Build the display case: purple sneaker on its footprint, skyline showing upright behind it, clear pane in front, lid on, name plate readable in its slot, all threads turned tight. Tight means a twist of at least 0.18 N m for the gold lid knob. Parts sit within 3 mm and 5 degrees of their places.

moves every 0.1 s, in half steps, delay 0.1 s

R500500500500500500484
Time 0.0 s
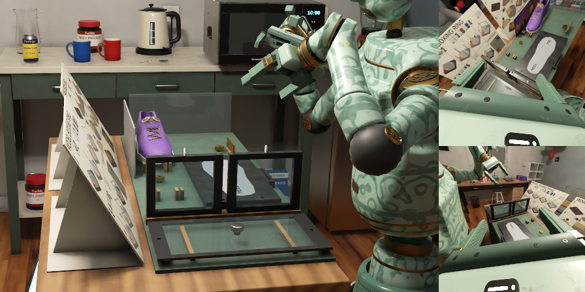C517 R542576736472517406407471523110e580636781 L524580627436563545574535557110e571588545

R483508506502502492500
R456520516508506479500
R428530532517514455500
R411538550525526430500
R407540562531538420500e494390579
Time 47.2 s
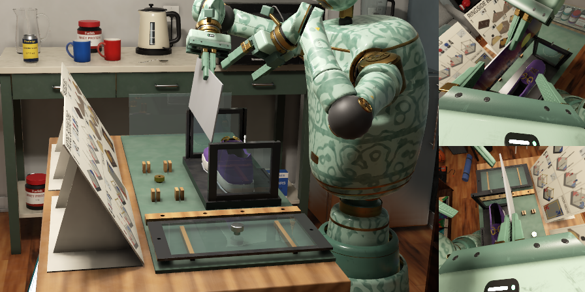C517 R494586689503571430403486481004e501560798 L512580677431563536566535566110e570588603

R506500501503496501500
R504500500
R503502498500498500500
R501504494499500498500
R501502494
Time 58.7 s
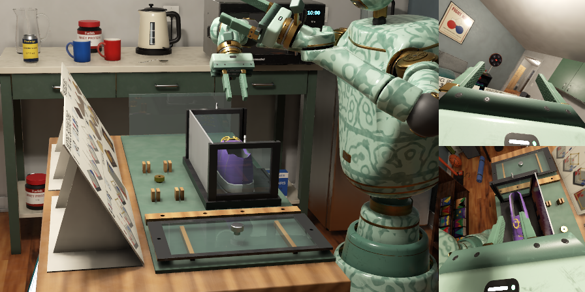C517 R513600695515571431402501480032e523572802 L506537650410462522536468588110e610585601

L512518523480526505500e518492496
L511534526475526497500e518490496
L506554522472522489500
L500570512471518480500e515490498
L498586501469512472500e520490497
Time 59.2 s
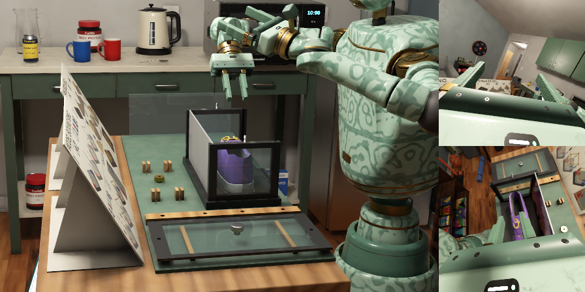C517 R513600695515571431402501480032e523572802 L507546656418470549555483582110e615583600

L495596484469504465500e520490497
L493604466469498461500e520492497
L493606450472492458500e513494499
L493606436474484457500
L498600424475476456500
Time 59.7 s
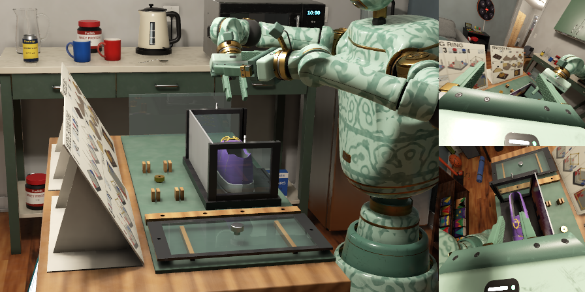C517 R513600695515571431402501480032e523572802 L505575646415517549547486587110e621581600

L504590415478472460500
L507582409480468463500
L509574405482466467500
L514564404484464470500
L519552409486464473500
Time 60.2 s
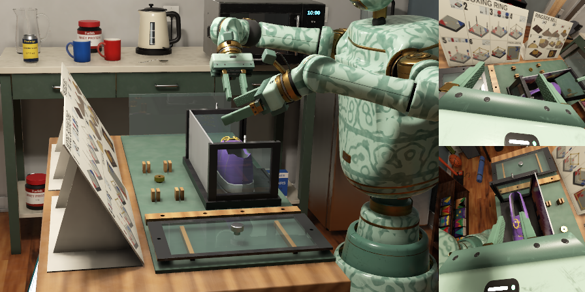C517 R513600695515571431402501480032e523572802 L507595625416549523520489597110e624580600

L520540415486466478500
L521532424490468483500
L521526431492472486500
L520520441493474488500
L518514453492478491500
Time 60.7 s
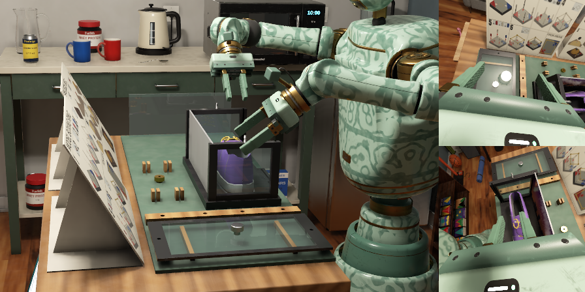C517 R513600695515571431402501480032e523572802 L513605604423564494490497599110e627580600

L514510466494484494500
L510506478497490495500
L506502487498494497500
hold
hold
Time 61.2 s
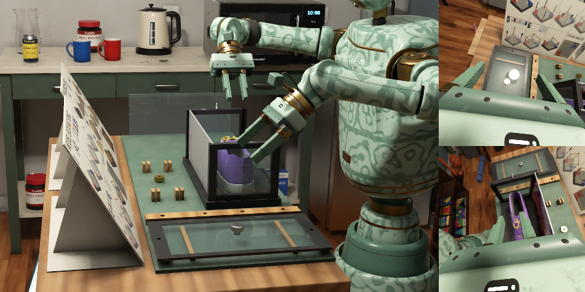C517 R513600695515571431402501480032e523572802 L516607597428567483479501598110e627580600

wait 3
L501498502
hold
hold
R493482523502504499500 L501522502500500500460
R485468549506510499500 L503550501501500502460
R474472584512522497500 L506578501501500502460
R467486607517532497500 L508592502501500502473
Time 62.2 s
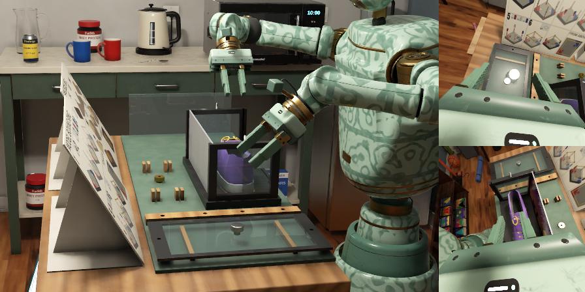C517 R511597700513572432401502484032e523569805 L516612597427567484479501598077e628580600

R461504623520542495500 L507598503501500502500
R460516626520548495500 L504588502
R458524627520552497500 L497568499501500502500
R458524627516554499500 L492546498
R458522627513554502500 L492526498
